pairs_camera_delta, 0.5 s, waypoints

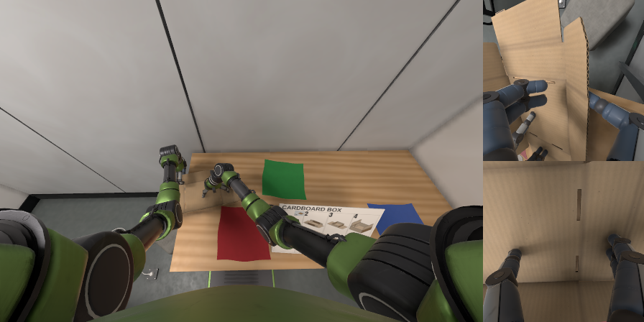R -151 187 950, 1 56 83, 96 -23 15, 126, tips 0 -75 145, 12 74 146, -12 74 146. L -354 119 974, 2 87 50, -4 -49 87, 45, tips 0 33 130, 12 -29 130, -12 -30 130. Base. Camera 907, 0 -56 -83

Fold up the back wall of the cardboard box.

R: position x=+2 y=+12 z=+9 rotation rx=-0.5 ry=+0.4 rz=-0.3 grip=-9 thumb thumb_x=+0 thumb_y=+11 thumb_z=+4 index index_x=+0 index_y=-15 index_z=+4 middle middle_x=+0 middle_y=-14 middle_z=+5 | L: position x=+4 y=+1 z=-8 rotation rx=+2.4 ry=+0.0 rz=-0.1 grip=-16 thumb thumb_x=+0 thumb_y=-6 thumb_z=-2 index index_x=+0 index_y=+0 index_z=+0 middle middle_x=+0 middle_y=+0 middle_z=+0 | base forward=+0 left=+0 turn_left=+0.0
